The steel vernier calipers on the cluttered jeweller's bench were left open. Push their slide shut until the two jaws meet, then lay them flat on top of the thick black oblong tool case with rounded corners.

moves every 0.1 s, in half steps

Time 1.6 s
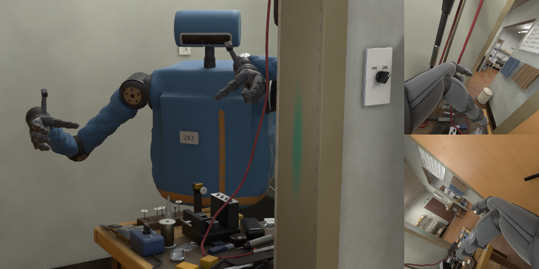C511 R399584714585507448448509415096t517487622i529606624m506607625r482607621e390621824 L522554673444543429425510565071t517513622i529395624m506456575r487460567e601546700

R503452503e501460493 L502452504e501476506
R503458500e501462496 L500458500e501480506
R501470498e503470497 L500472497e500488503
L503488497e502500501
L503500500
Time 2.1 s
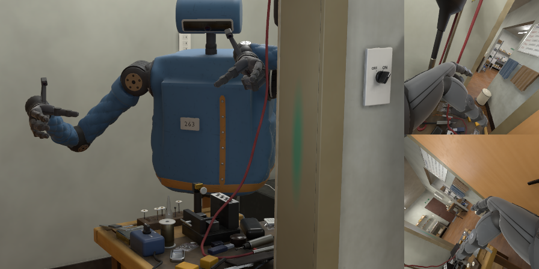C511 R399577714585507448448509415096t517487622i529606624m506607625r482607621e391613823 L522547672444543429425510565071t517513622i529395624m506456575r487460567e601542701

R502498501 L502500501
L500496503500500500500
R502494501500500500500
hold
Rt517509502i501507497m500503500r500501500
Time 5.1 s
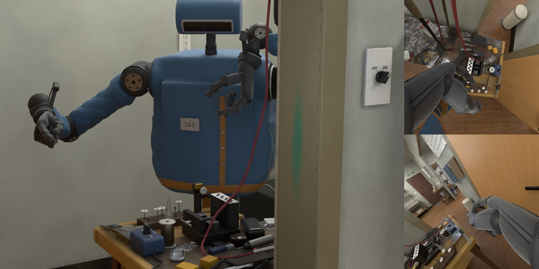C511 R404592710581544460453506412000t535577594i530610620m506540565r487537560e383604822 L509564692414550500453418533031t517487624i526423625m506456574r487460566e608547703

R516528493507494523500 L477544566572494525500m500500501r500500501
R513528493507494523500 L474542567572490525500
R513528493505494522500 L473538565574486524500
R513530493505494522500 L472534563576484523500
R515530494504494524500 L472532557578480522500
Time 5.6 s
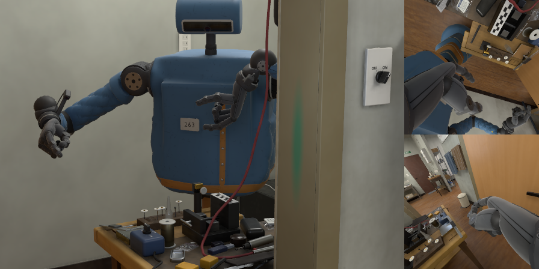C511 R407601708571562467457502410000t535577594i530610620m506540565r487537560e379599820 L501573710403522514475410465036t516489624i527418625m506456575r487460567e611562704

R515528494502494523500 L471528548577478519500
R516528493501494521500 L471524538577476516500
R515530491501492521500 L470522527575474515500
R513530493501492521500 L466524513575472512500
R513530493499492523500 L463524504576472511500
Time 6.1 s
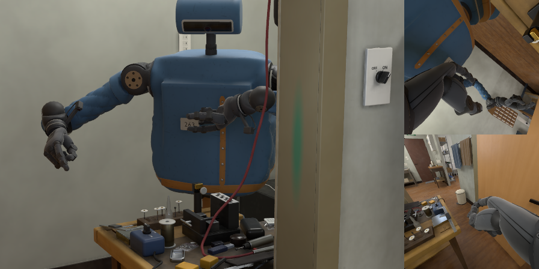C511 R410610706559576473464494407000t535577594i530610620m506540565r487537560e378598816 L491580716400503497502456410036t516489624i527418625m506456575r487460567e612579708

R515530494498492522500 L459528493576470508500
R515530494498492522500 L456530485573466508500
R516528493496492520500 L454534481571464508500
R516528493495490522500 L452538476569464507500
R516530493495490522500 L445542473566460505500
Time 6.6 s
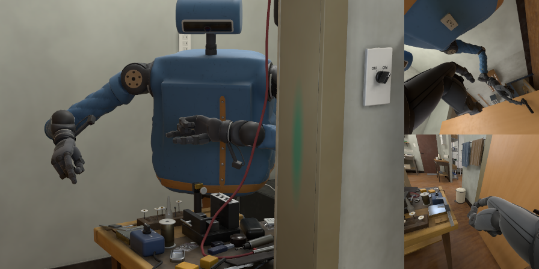C511 R414620703544586475475485404000t535577594i530610620m506540565r487537560e379600813 L478590709406509467534524409036t516489624i527418625m506456575r487460567e607595713

R516530493494490521500 L439544471563454505500
R516532493494490521500 L435544465559450504500
R515530494494488521500 L433544458553448505500
R515530491492488519500 L434540451546444501500
R516530493490488518500 L436540445541440497500e405532490
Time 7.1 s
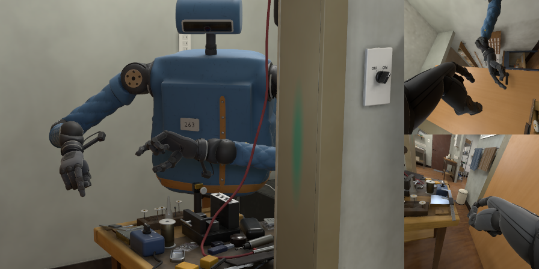C511 R417629700530591473489475404000t535577594i530610620m506540565r487537560e381605810 L461603696430532436567562458036t516489624i527418625m506456575r487460567e591606712

R518530494490488518500 L438542439534438489500e388526492
R519530492489488520500 L440546438531436481500
R519528490489486520500 L441546439528438472500
R519528492489486520500 L443548443528440466500
R519526492488486518500 L446546449526444465500
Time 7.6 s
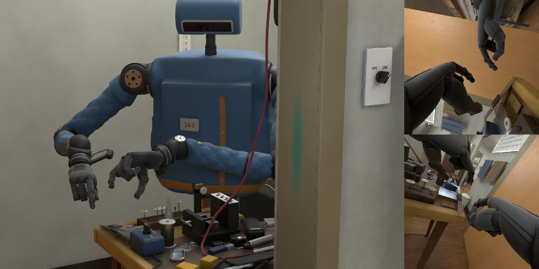C511 R422638698517593467506465406000t535577594i530610620m506540565r487537560e385609809 L447619679484563424586547521036t516489624i527418625m506456575r487460567e557610712

R520524491487486516500 L450544457525448466500e359456512
R518520491489488514500 L459540462522452469500e371434506
R518516491490490512500 L469534465519456474500e383428513
R517510495492492509500 L482526472512464482500e408442521
R513506497495494506500 L491514482506476489500e437460521
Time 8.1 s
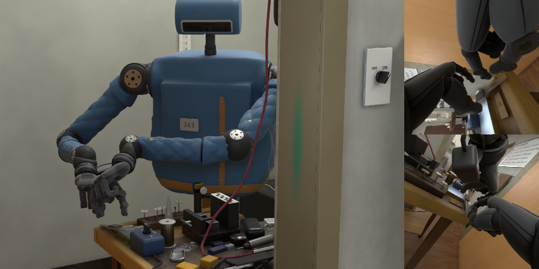C511 R425643695510591460520458411000t535577594i530610620m506540565r487537560e387612808 L439631670529574440577519561036t516489624i527418625m506456575r487460567e525596716

R507502498497496503500 L498506490502486494500e466478513
Le485490506
hold
R503496503
hold
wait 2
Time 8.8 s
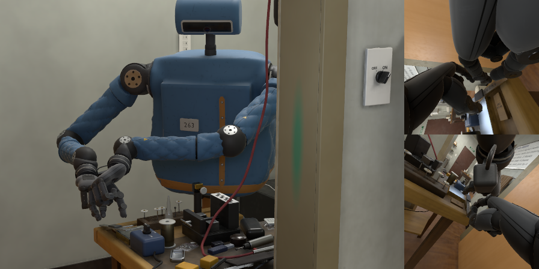C511 R426644695510591459521458412000t535577594i530610620m506540565r487537560e387613808 L439632669533574441575518564036t516489624i527418625m506456575r487460567e520594718

R504494501 L504492501
hold
R503496503
hold
hold
R503512500 L507512498t501497500i500502500e501498498
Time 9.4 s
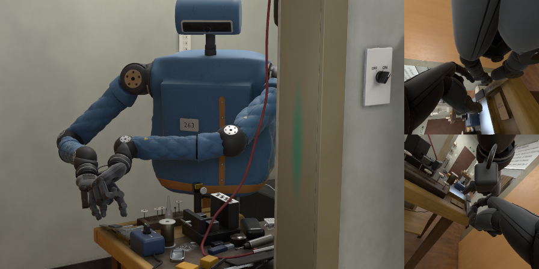C511 R426643695510591459521458412000t535577594i530610620m506540565r487537560e387613808 L439632669532574441575518564036t516489624i527418625m506456575r487460567e521593718

R505526497499500502500 L508524494t501494500i500504500e503494497
R505528497 L508526491e501498498
R503522497 L508520494i500505500e502504501
R504514498 L508514496502500501500t500497500i500505500
R503510500 L504508498t499497500i499506500
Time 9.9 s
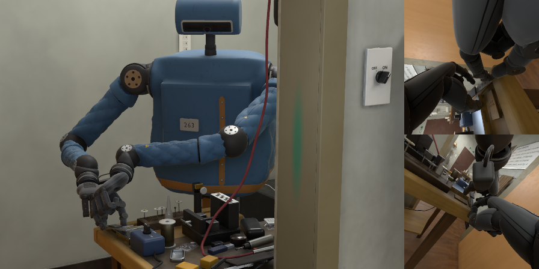C511 R426649694510590458521457412000t535577594i530612620m506540565r487537560e390615808 L441638667532575442575518564026t517483624i526425625m506456575r487460567e522594717

Lt499496500i499506500
Ri500498501 Lt500495500i500506500
Ri500497502 Lt500495500i499506500
Lt500495500i499506500
Ri500496502 Lt500495500i499506500
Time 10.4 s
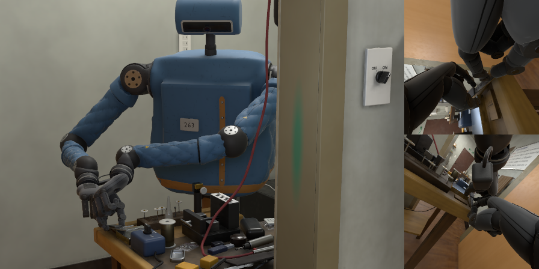C511 R426650694511590457521456413000t535577594i530613620m506540565r487537560e390615808 L441638667532575442575518564015t517477624i525434625m506456575r487460567e521594717

Lt500494500i499507500
Lt500494499i500502499
Lt500494499
Ri500495502 L504498501t500495500i500500499
L506498499t500499499i499505499
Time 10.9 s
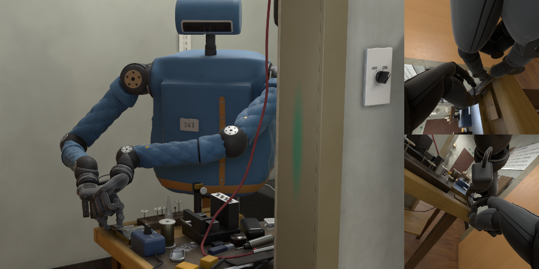C511 R427649693511590457521456413000t535577594i530612620m506540565r487537560e390615808 L441638667532575442575518564008t517470624i525435625m506456575r487460567e521594717

L508494494t501493498i499512497m500500498r500500498
Ri499495502 L510492485t502486495i499519494m500500497r500500497
Ri499494502 L516492477t502483495i499519493m500500497
L520490470t502482494m500500497r500500497
L520488470m500500497r500500497
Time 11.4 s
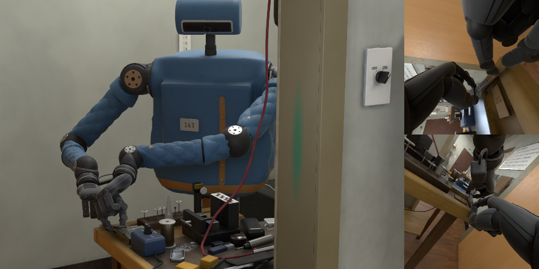C511 R427649693511590457521456413000t535577594i530612620m506540565r487537560e390615808 L444637661532575442575518564006t516470623i525438625m506456571r487460563e524593715

Ri499493502 L520488470m500500497r500500497
L517490475t503483495m500500497r500500497
L515490479
Ri499493503 L513490484m500500497r500499497
Ri499492503 L509492489
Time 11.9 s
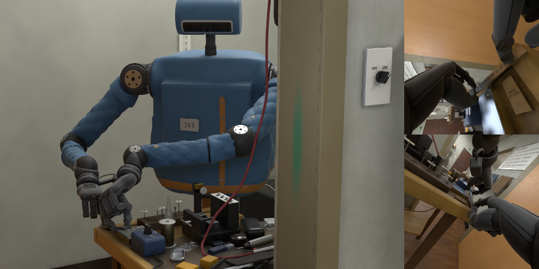C511 R427649693511590457521456413000t535577594i530612620m506540565r487537560e390615808 L447636656532575442575517564006t516470623i525438625m506456567r487459559e527593712

R502504504
R501498506 Lm500500497r500499498
R497480513i499490503 L505490497e501488496
R494460523i499491503 L507482498e500482490
R487450541i500499501 L503474503e502476488
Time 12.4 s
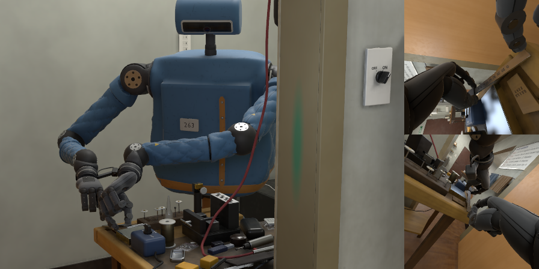C511 R425644697510590458521457412000t535577594i529603623m506540565r487537560e388613809 L448633654532575442575518564006t515470623i525438625m506456563r487458556e528590710

R482456557i501505499 L505468504e502478488
R477464564i501507498 L505460504e504480488
R478472565 L506456502
R482480557 L510458500
R485484547 L512462502
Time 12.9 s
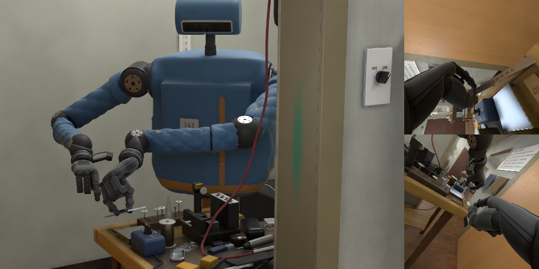C511 R419637713510591459521457412000t535577594i529610621m506540565r487537560e380599824 L449623655532575442575518564006t515469623i525438625m506456563r487458556e530585707

R491488534 L512472502
R494492523 L509480502e505482491
R498496512
L503494500
L502496501
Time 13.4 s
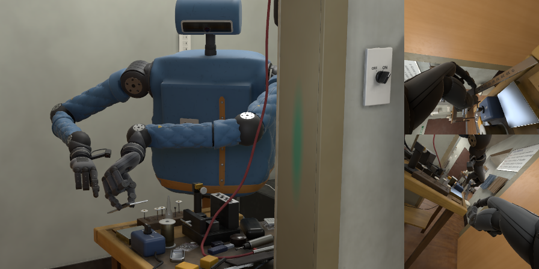C511 R418636717510591459521458412000t535577594i529610621m506540565r487537560e378593829 L450620655532575442575517564006t515469623i525438625m506456563r487458556e532582705

Lt505483495m500499500r500499500
hold
hold
L509492518500498503500
L514484537501496506500
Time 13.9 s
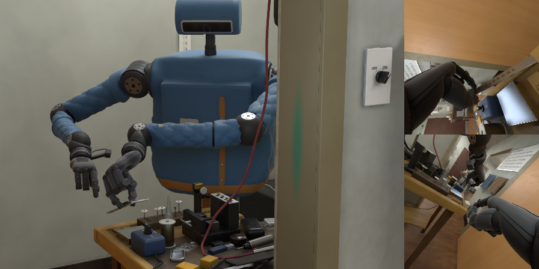C511 R418636717510591459521458412000t535577594i529610621m506540565r487537560e378593829 L451620657532575442574518565007t516470623i525438625m506455563r486457556e532583705

L522476559501494511500
L531470576504490514500e524490486
L540470584507488516500e527486483
R500496503 L549470579510490519500e534502487
L561478568515494520500e554520487
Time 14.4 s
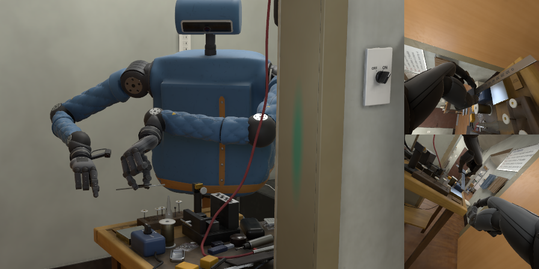C511 R417636717510591459521458412000t535577594i529610621m506540565r487537560e378593829 L460613677524583449566525571007t516470623i525438625m506455563r486457556e540583701

L572482554516498521500e571522486
L586486539520502519500e592522485
L598484526520504516500e605518488
L604484512519504508500e608508490
L604484502518506500500e605496495
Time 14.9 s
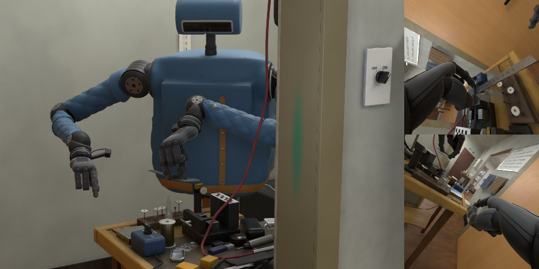C511 R418636717510591459521458412000t535577594i529610621m506540565r487537560e378593829 L484610685510593464565521573007t516470623i525438625m506455563r486457556e566588697

L602484495519506492500e601486500
L602484492519506487500e594480505
L602492492518506484500e591478509
L599502493518506484500e590480516
L595516495519504487500e588488525
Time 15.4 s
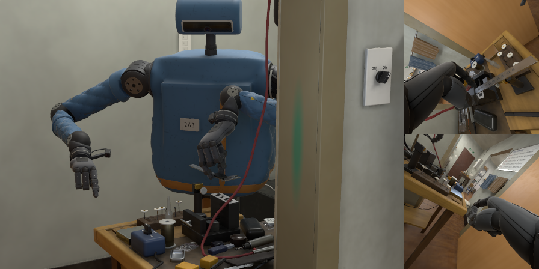C511 R418636717510591459521458412000t535577594i529610621m506540565r487537560e378593829 L512609684520596479570501571007t516470623i525438625m506455563r486457556e592583700

L592534498517504488500e586496534
L585552497512504492500e586508544
L577562491e578518553
L562560478493500505500
L544552469481500510500
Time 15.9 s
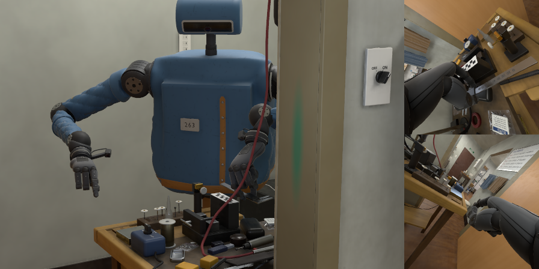C511 R418636717510591459521458412000t535577594i529610621m506540565r487537560e378593829 L532624680522596481571497570007t516470623i525438625m506455563r486457556e615585712

L526536465476502511500t505482495
L513520465474502510500
L506510471477502509500
L503508477480504509500
L504506480482502506500
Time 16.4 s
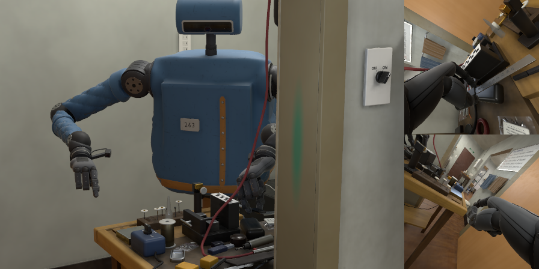C511 R418636717510591459521458412000t535577594i529610621m506540565r487537560e378593829 L534629670513591461573518566007t517470623i525438625m506455563r486457556e623587721

L504506485486502504500
L502504491490502502500
L502504494494500501500
L504506493
L505512494
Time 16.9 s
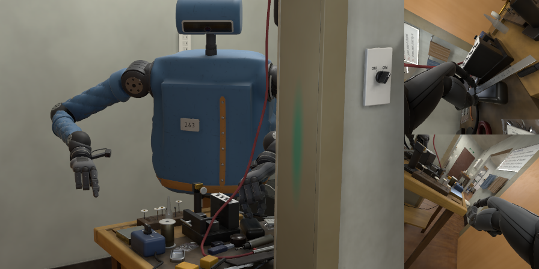C511 R418636717510591459521458412000t535577594i529610621m506540565r487537560e378593829 L535632667511589455573523565007t517470623i525438625m506455563r486457556e624589723

L504512495
L503510500
L502506501
L502504501
hold
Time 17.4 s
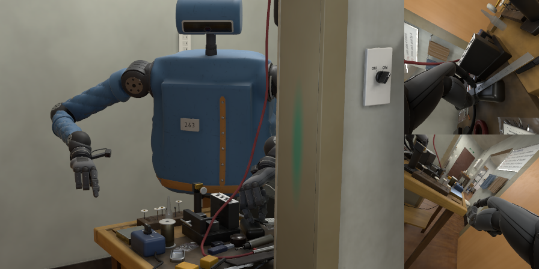C511 R418636717510591459521458412000t535577594i529610621m506540565r487537560e378593829 L535635667511589455573523565007t517470623i525438625m506455563r486457556e624590723

hold
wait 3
L499498502
hold
hold
hold
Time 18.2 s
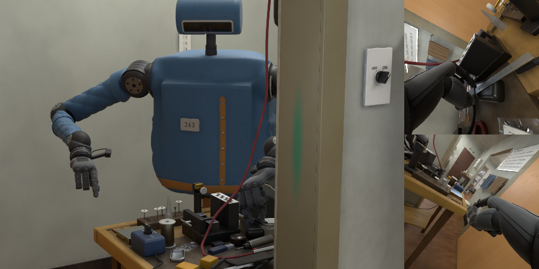C511 R418636717510591459521458412000t535577594i529610621m506540565r487537560e378593829 L535635667511589455573523565007t517470623i525438625m506455563r486457556e623590723

L500500503t502491497i499509497
L500502503t500501500i500501500
L502500504i500499500
L501494508t501502500i500499500
L499484517t501503500i500499499
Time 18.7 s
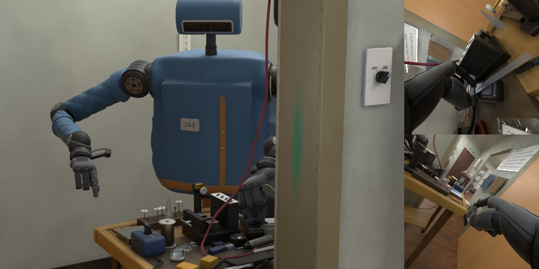C511 R418636717510591459521458412000t535577594i529610621m506540565r487537560e378593829 L535635667511589455573523565009t516471623i525436625m506455563r486457556e623590723

L494470526501500498500t500503500i500498500
L487458538505500497500t500504500i500496500m500501504r500501504
L478448546511498496500m500500506r500501505
L470440550517498495500m500500506r500501505e463490460
L465436549519498492500i500499500m500500506r500501505e448488447
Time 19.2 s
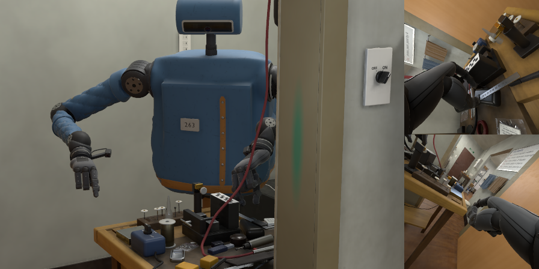C511 R418636717510591459521458412000t535577594i529610621m506540565r487537560e378593829 L530623678514592462573516567015t516476623i525432625m506455569r487458561e619589718

L462440544520498491500i500499500m500500505r500501505e436490443
L464448535519498492500m500501504r500501504
L474462523515498494500
L486478511508498496500m500500502
L495490506m500500501r500500501
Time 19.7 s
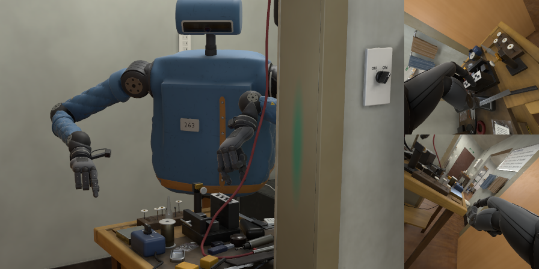C511 R418636717510591459521458412000t535577594i529610621m506540565r487537560e378593829 L522612686521595476572502569015t516476623i525431625m506456574r487460566e606586707

L500496503501500498500
hold
hold
hold
hold
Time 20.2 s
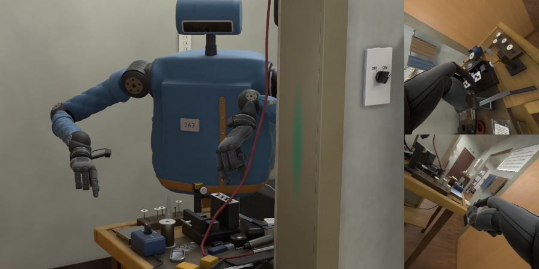C511 R418636717510591459521458412000t535577594i529610621m506540565r487537560e378593829 L522612686521595477572501569016t516476623i525431625m506456575r487459567e605586706

hold
hold
hold
L502498501
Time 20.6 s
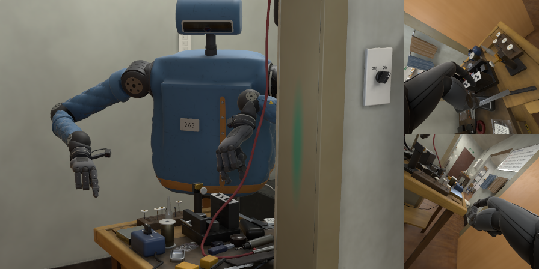C511 R418636717510591459521458412000t535577594i529610621m506540565r487537560e378593829 L522612686521595477572501569016t516476623i525431625m506456575r487459567e605586706

done
